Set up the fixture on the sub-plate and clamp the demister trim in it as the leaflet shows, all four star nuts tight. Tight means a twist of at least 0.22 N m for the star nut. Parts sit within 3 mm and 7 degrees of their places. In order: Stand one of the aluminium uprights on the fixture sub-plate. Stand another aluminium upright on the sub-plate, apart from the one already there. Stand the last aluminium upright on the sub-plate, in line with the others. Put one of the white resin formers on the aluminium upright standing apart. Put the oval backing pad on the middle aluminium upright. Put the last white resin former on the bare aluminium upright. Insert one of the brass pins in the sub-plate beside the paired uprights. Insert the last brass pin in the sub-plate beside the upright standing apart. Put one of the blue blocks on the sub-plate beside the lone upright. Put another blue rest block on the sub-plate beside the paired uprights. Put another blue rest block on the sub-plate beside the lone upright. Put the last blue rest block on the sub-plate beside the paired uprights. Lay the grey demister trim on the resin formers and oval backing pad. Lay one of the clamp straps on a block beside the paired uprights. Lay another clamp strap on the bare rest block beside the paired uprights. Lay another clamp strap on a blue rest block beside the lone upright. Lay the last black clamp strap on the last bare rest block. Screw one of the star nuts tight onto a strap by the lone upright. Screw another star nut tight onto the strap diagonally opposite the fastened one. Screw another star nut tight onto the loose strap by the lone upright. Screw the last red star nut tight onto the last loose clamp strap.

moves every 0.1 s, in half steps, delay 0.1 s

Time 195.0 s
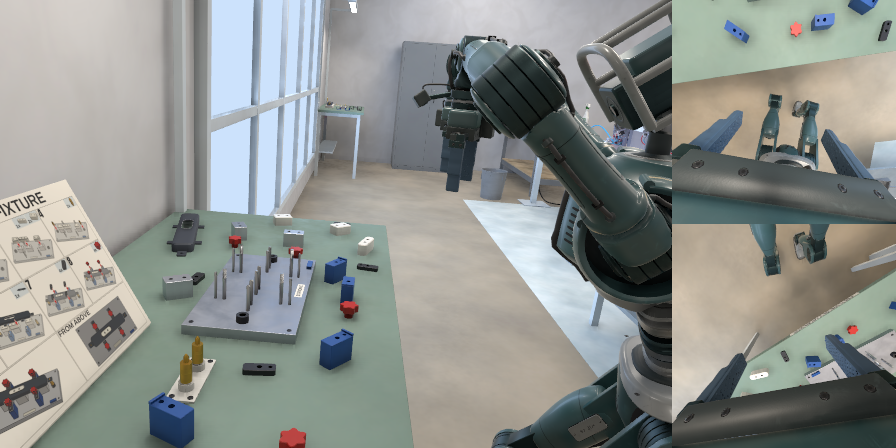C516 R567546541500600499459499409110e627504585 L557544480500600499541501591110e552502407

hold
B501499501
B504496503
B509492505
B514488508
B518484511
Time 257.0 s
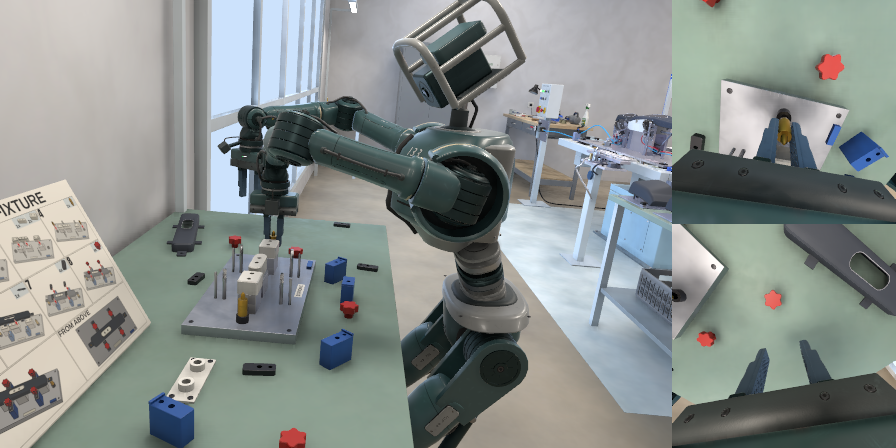C516 R446588608500600499418501557044e510530649 L468605559500600499600500495017e484530489

L500504500
L500510500
L500512500
L500512500
L500516498
L500520498
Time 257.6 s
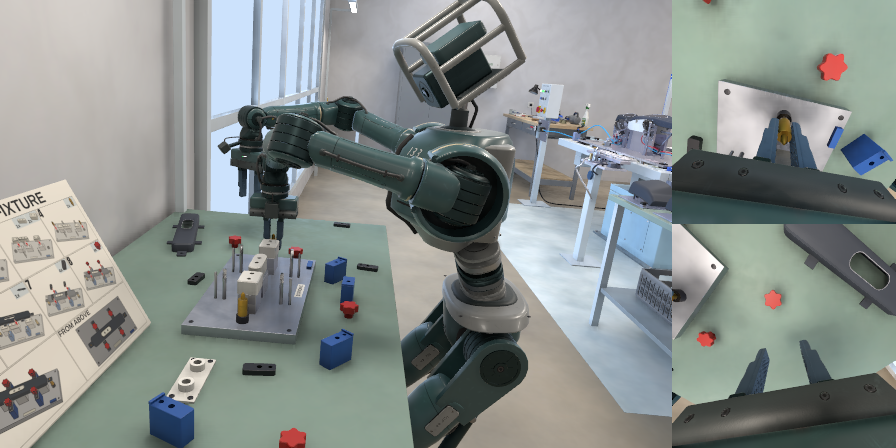C516 R446588608500600499418501557044e510530649 L468607559500600499600500495017e484532489

L500514500
hold
hold
L500502500500500500511
hold
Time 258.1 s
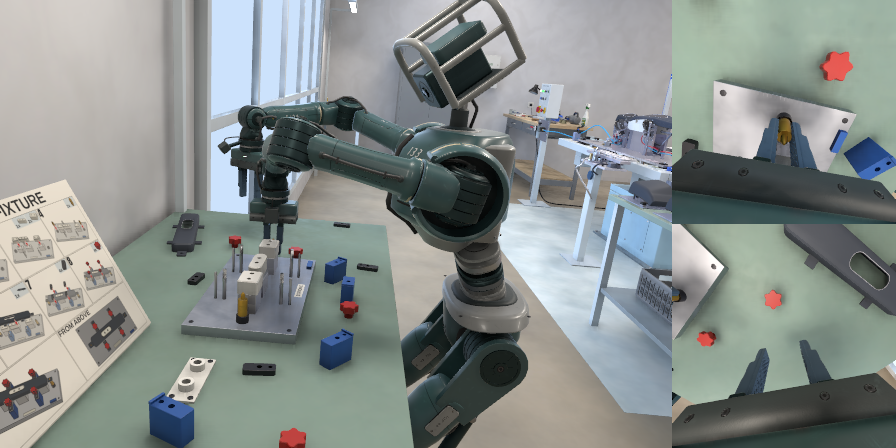C516 R446588608500600499418500557044e510530649 L468610559500600499600500495017e484533489

hold
hold
L500498500
L500488500
L500472500
L500452500
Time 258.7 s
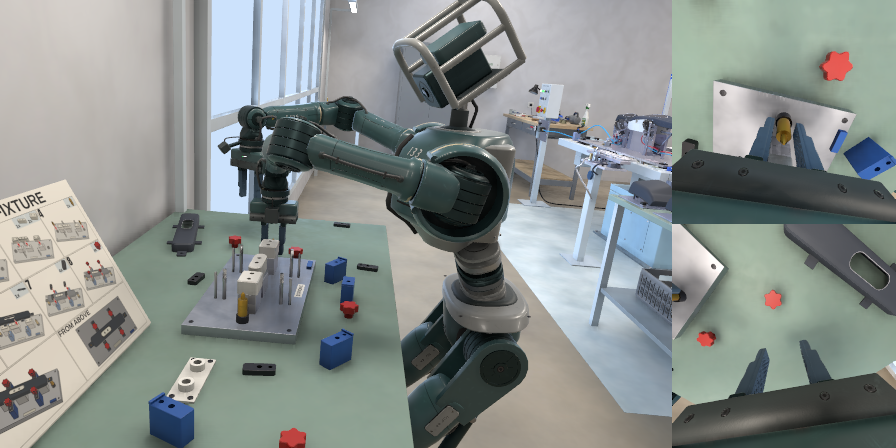C516 R446588608500600499418501557044e510530649 L468609559500600499600500495028e484533489

L500440500500500500516e509466496
L499440496
L499448487500498500500
L496468464500492500500
R502500499 L493486436498486500500
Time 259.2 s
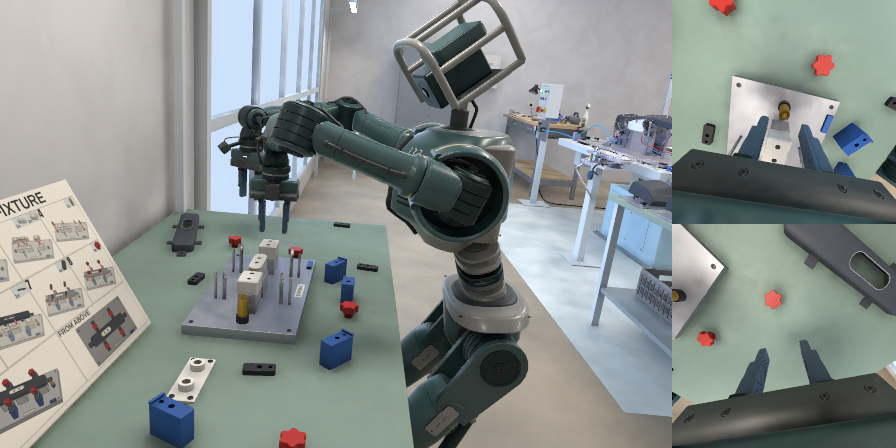C516 R446588609500600499418501557044e510530649 L468595557500600499600500495044e486525486

R511498488 L489498409500480500500e510486418
R523494475 L488500390500478500500e518486401
R545494451 L490498382500476500500e526494395
R566498432 L488500380499474498500e531500396
R579502420 L488500380499476498500e536504402
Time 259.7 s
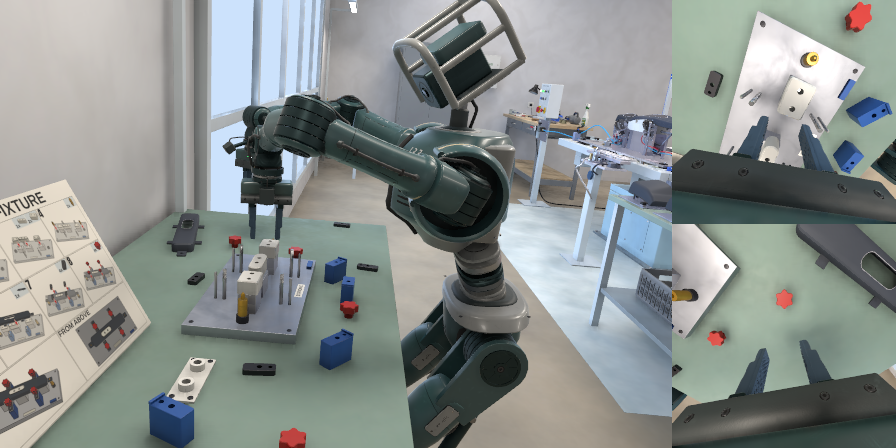C516 R452587603500600500418500557044e512529649 L466593532500600499599501514044e490522462

R585504414 L488500380498476500500e544506404
R586510410 L488500380500474500500e550510411
R588518408 L486500379500474500500e556514415
R588528410 L488500382498476500500e556518423
R588536410 L488500382498476500500e555520433
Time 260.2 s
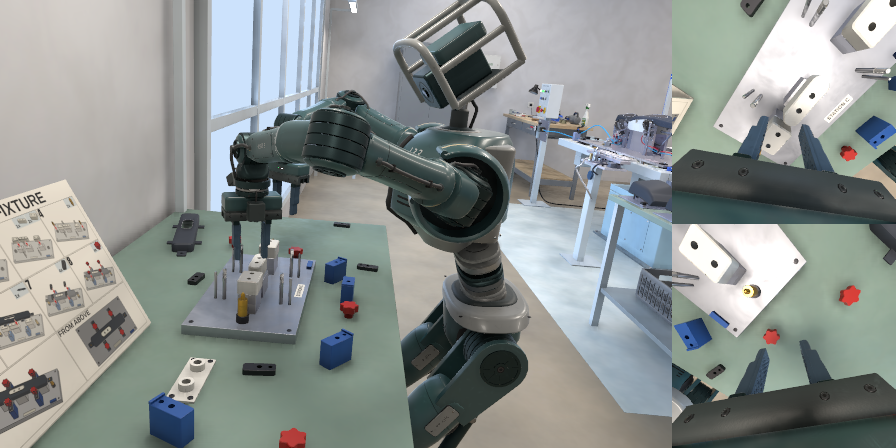C516 R476590579500600500418500557044e510525646 L463593498500600500592500538044e503525436

R588540410 L486500381498476500500e558522438
R588540410 L485500377498474500500e556524446
R580534417 L486500379500474500500e555524454
R572528425 L486500379500474500500e551522461
R552520447 L488500380498476500500
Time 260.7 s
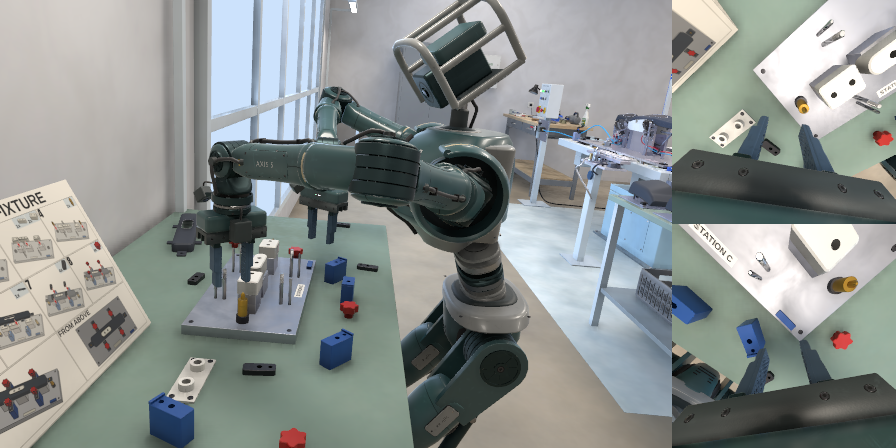C516 R500600555500600501418499557044e499523627 L460593464501600500581499559044e519531420

R533512467 L486498379498476501500
R514506485 L486500379498476501500
L486502379498474500500
L486504379498474500500e512510493
L486512381498476500500e503512497
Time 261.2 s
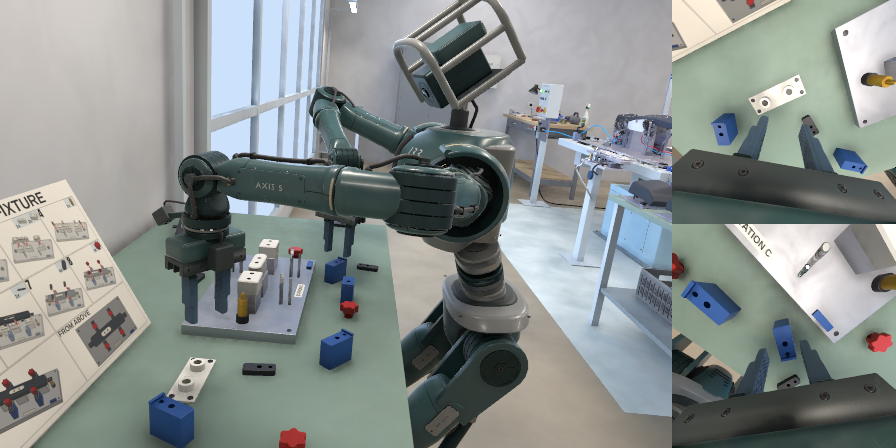C516 R508603547500600500418500557044e496523617 L457593431501600500564499577044e529537413

L486530389500478502500
L487546400500480502500
L491544426498484500500
L494530457498490500500
L494514482
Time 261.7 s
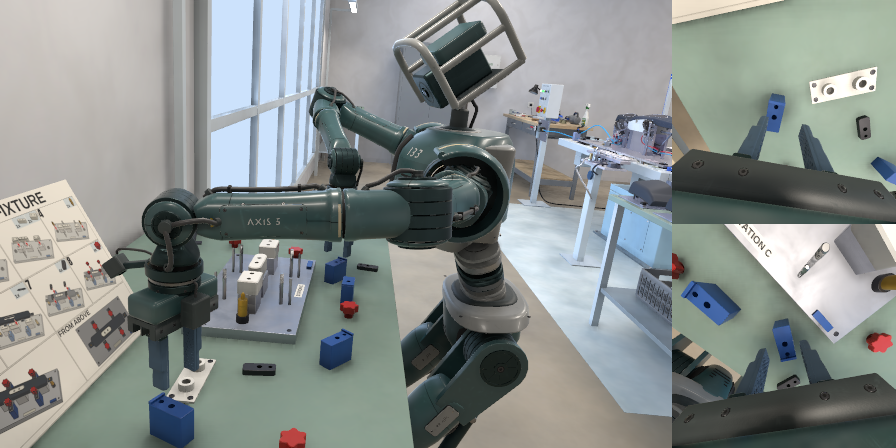C516 R508603547500600500418500557044e496523617 L455602402502600501547498588044e528541413

L497504495
hold
hold
R500518500
R498536500
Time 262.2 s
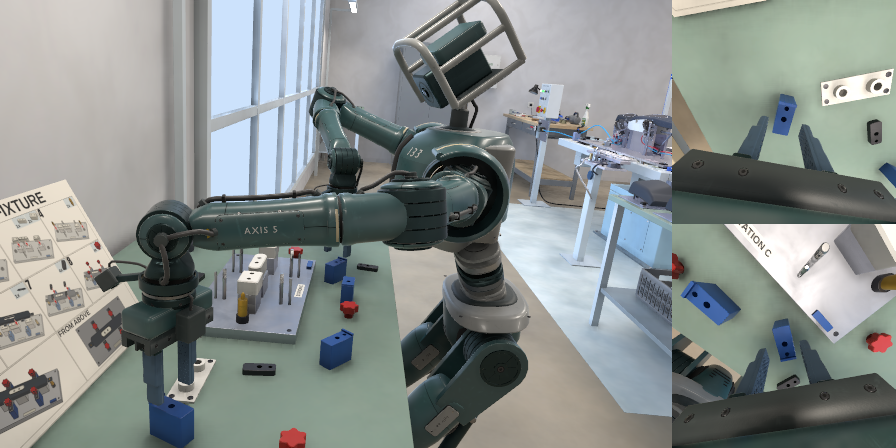C516 R508604547500600500418500557044e496523617 L454603400502600500546499589044e527542414

R498542500
R500538502
R502530500
R502522500500500500460
R500512500500500500460
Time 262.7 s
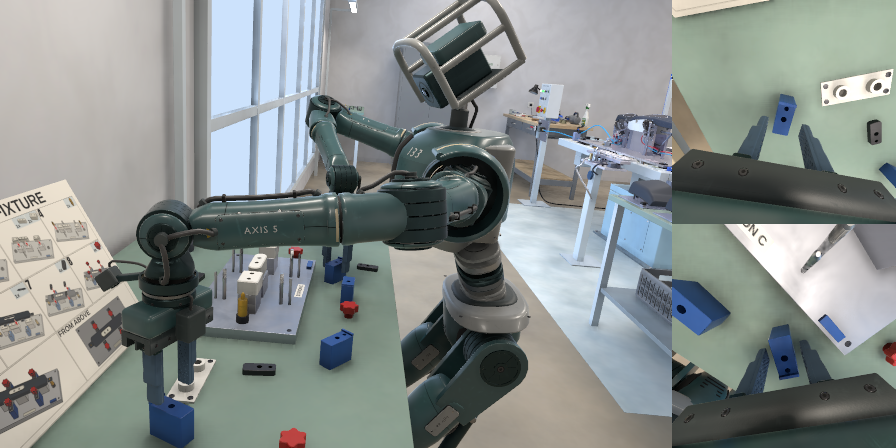C516 R508614547500600500418500557044e493529615 L454603400502600500546499589044e527542414

R500504500500500500460
R500500500500500500465
hold
hold
R500496500
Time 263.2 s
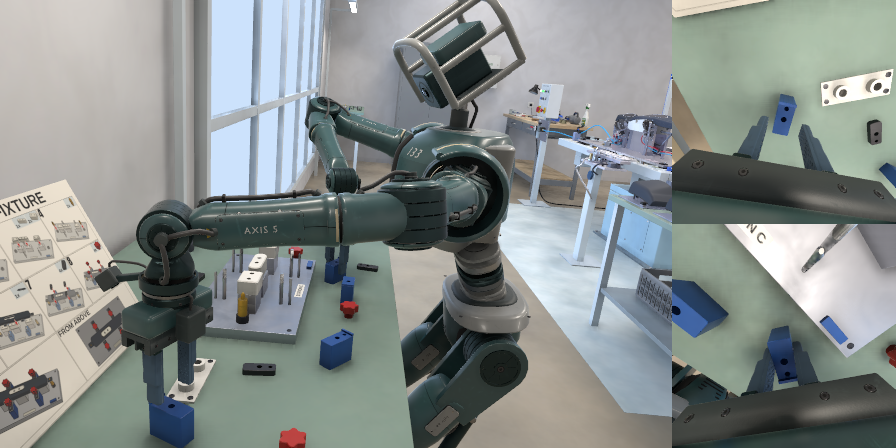C516 R508615547500600500418500557025e493530615 L454603400502600500546499589044e527542414

R500484500
R498468500500502500500
R489438495500512500500
R476412490500526500500
R459408482500546500500
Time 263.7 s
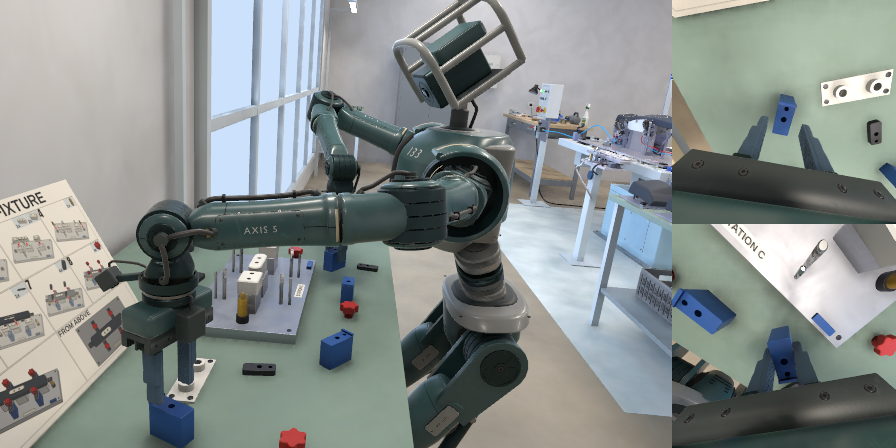C516 R506604546500600500422500563025e495526616 L454603400502600500546499589044e527542414

R445418474500562500500
R435444470500572500500e510466476
R433472469502574500500
R435488472500572500500
R444500476500562502500
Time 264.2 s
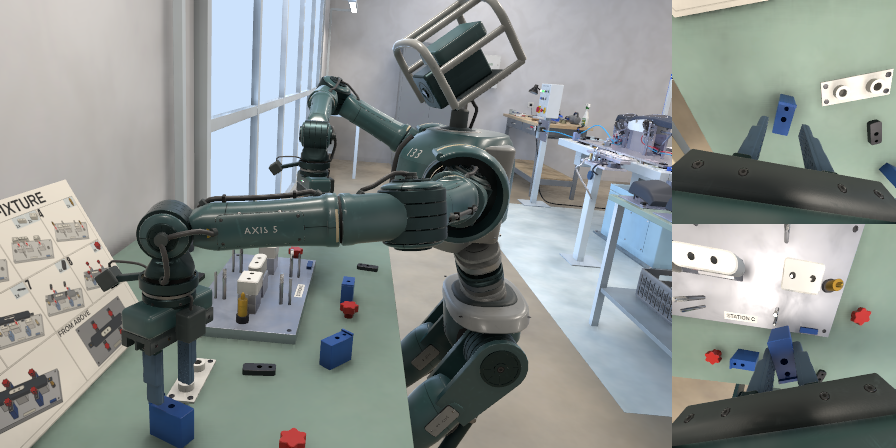C516 R490588539501600500474500597025e498516613 L454603400502600500546499589044e527542414

R461510482500544502500
R478516488500526500500
R489512495500514500500
R494508499
R498502500500502502500
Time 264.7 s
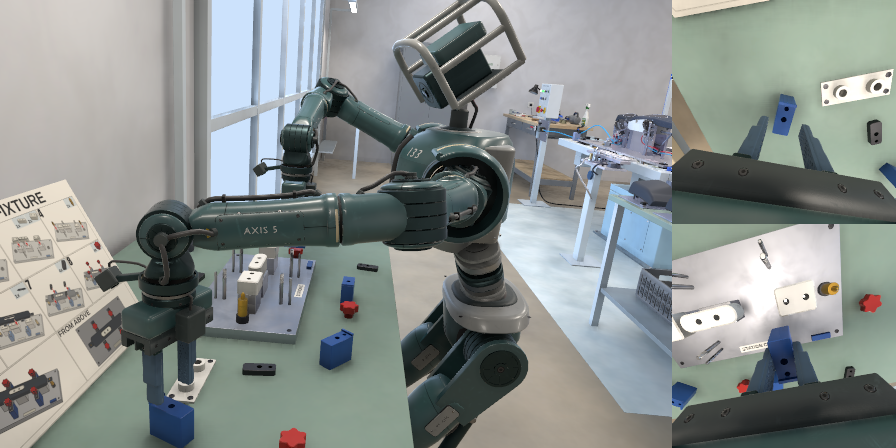C516 R482591535501600500505500600025e496517607 L454603400502600500546499589044e527542414

R500500500
hold
hold
R498504500
R498510500
R500512500
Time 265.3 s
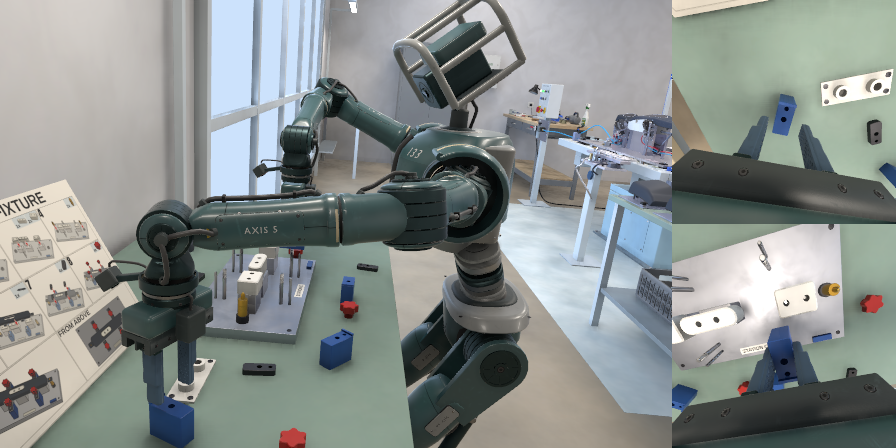C516 R482592535500600500506500600025e496517607 L454603400502600500546499589044e527542414

R500512500
R500524500
R500538500
R500544500
R500544500
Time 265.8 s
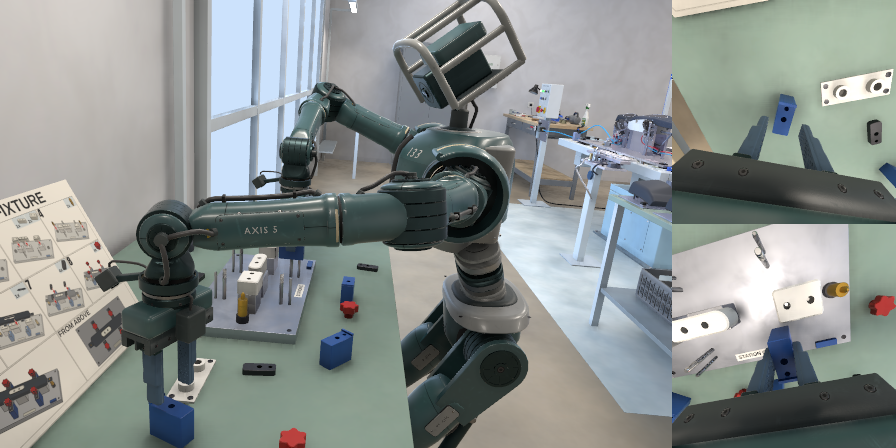C516 R482599535500600500506500600025e495520606 L454603400502600500546499589044e527542414

R500542500
R500540500
R500530500
R500516500
R500508500
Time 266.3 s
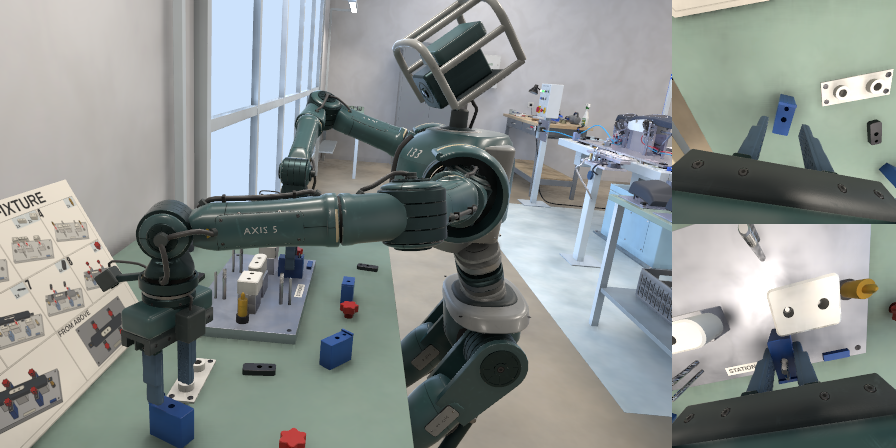C516 R482609535500600500506500600025e493525604 L454603400502600500546499589044e527542414

hold
hold
R502502500500498500513 L500518500
R502500500 L500536498
R500484500 L502544499
R498464500 L500540500
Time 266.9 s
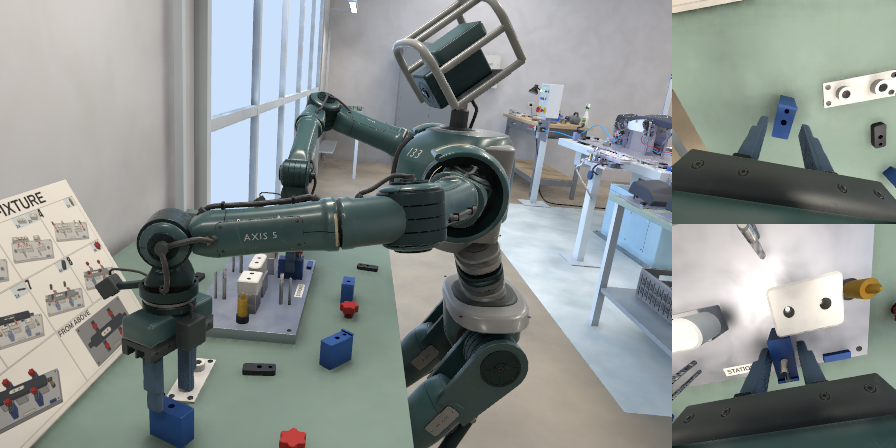C516 R482610535500600500505500600038e492526604 L454607400502600500546499589044e527543414

R498440500 L500532500
R500426500500500500506 L500522500500500500460e495498503
R505444497500494500500 L500510500500500502460
R512470495500486500500 L500500502500500502460
R526486488500468500500 L500486500500500500467
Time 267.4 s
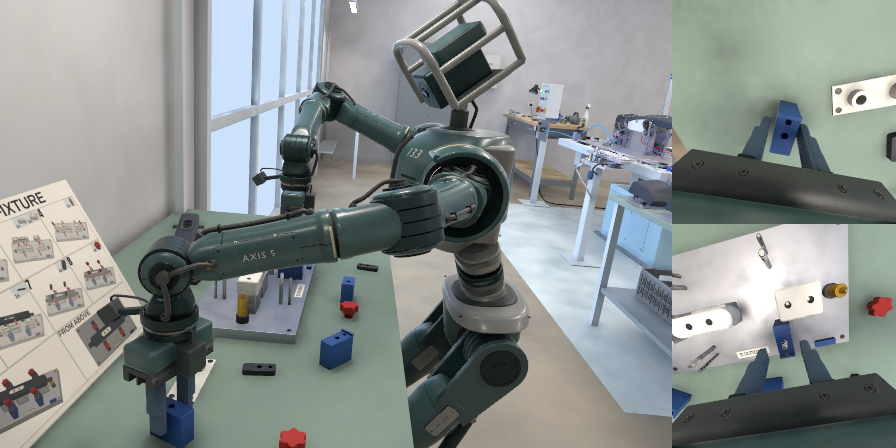C516 R482595535500600500503500600044e495519606 L455615400501600500546500589033e526544414

R538496478500448500500e500496484 L500466502
R550500473500434500500 L500438518500498500500
R557500471500426500500 L501418539500496500500
R559502469500424500500 L499412570500492500500
R557500469500422500500 L497416598500488500500
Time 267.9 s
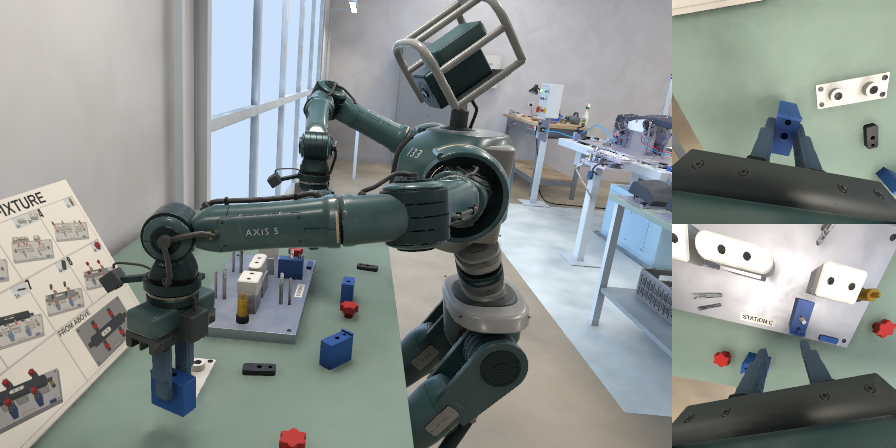C516 R494593529500600500454500589044e495519602 L454603404501600500545500589025e528541413

R557500469500422500500 L497438614500486498500e489472510
R557506469500424498500 L497464621500484498500e480474514
R554524472500428498500 L497486623502484499500e475478517
R549540475500436500500 L498498625502486499500
R533542481500454500500 L499500621502486500500
